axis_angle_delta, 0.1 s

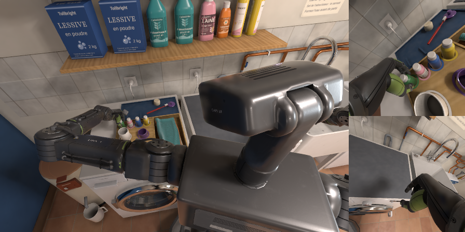R 426 -285 213, 0 17 -98, 100 1 1, 13, tips 15 27 125, 15 67 126, 6 44 74, -9 40 66, -21 39 60. L 372 609 72, 1 -2 -100, -95 -30 -1, 25, tips 16 -28 124, 24 -67 125, 7 -69 125, -10 -43 56, -22 -42 51. Base. Camera -166 101 788, 67 21 -72, 26 -96 -5

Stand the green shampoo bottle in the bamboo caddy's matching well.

right position: 0.0 0.0 0.0; gripper: 1.2; thumb: 0.0 0.0 0.0; index: 0.0 0.0 0.0; middle: 0.0 0.0 0.0; ring: 0.0 0.0 0.0; little: 0.1 0.0 -0.1
left position: 0.0 0.0 -0.2; gripper: 1.0; thumb: 0.1 -1.1 -0.3; index: 0.0 0.5 -0.1; middle: 0.0 0.6 -0.2; ring: 0.0 0.1 0.0; little: 0.0 0.0 0.0
base: 0.0 0.0 0.0
